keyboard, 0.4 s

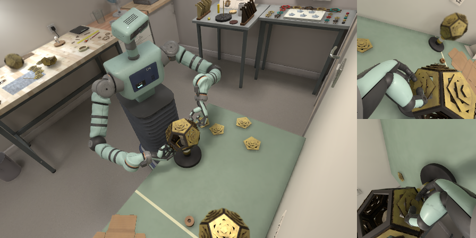R -156 781 548, 77 -43 48, 50 87 -3, 9, tips 16 24 90, 15 53 91, 5 38 54. L -44 714 623, -74 42 -53, -67 -55 50, 8, tips 15 -24 89, 15 -54 90, 5 -37 54. Base. Camera 927, -12 73 68, 99 16 0

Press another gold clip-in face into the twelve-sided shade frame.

R> a6 w13 e14 x9 L> d6 s13 e14 x8
